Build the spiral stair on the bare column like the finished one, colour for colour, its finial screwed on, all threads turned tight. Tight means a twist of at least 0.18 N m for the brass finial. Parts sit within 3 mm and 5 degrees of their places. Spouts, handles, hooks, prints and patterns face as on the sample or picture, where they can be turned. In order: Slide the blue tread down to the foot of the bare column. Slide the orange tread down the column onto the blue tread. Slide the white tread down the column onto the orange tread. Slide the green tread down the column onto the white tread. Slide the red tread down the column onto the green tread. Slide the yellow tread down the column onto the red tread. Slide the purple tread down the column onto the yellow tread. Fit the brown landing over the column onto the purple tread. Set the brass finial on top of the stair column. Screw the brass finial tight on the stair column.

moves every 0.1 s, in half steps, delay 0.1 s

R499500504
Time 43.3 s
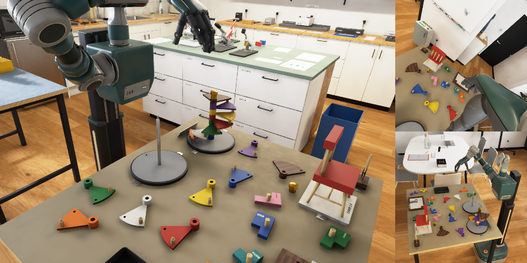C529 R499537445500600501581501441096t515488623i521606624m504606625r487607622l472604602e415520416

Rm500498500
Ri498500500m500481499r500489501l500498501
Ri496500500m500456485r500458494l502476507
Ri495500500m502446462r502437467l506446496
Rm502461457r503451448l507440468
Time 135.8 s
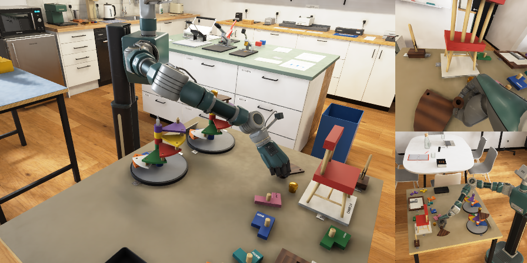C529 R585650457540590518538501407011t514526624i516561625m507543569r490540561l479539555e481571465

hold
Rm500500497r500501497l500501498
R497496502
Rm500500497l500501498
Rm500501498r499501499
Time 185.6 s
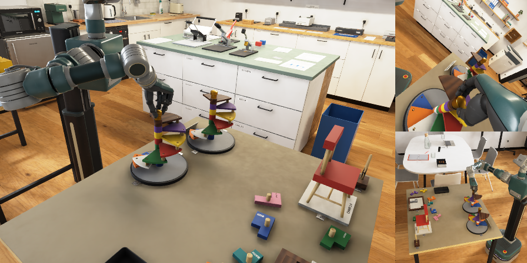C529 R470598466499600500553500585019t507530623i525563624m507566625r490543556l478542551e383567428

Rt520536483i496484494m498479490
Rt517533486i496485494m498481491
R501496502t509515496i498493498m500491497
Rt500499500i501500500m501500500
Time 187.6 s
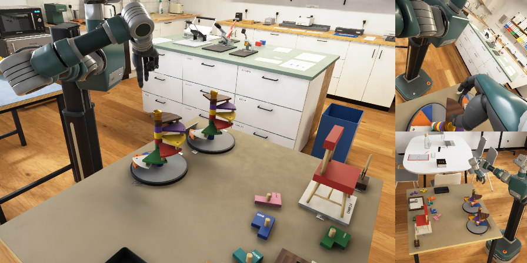C529 R457573473500600500496500600052t515513624i523580625m506580626r490541565l479539559e391556429

hold
hold
hold
hold
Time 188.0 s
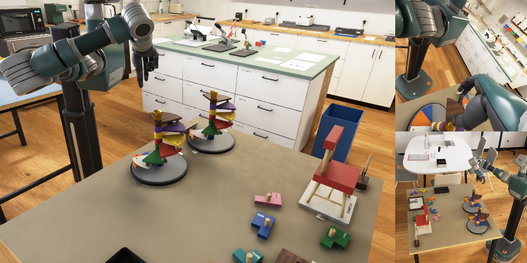C529 R457573473500600500496500600052t515513624i523580625m506580626r490540566l479539559e391556429

hold
hold
hold
hold
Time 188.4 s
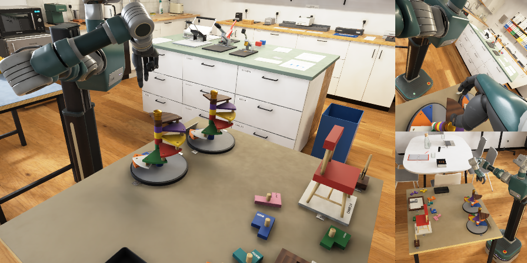C529 R457573473500600500496500600052t515513624i523580625m506580626r490540566l479539559e391556429

done
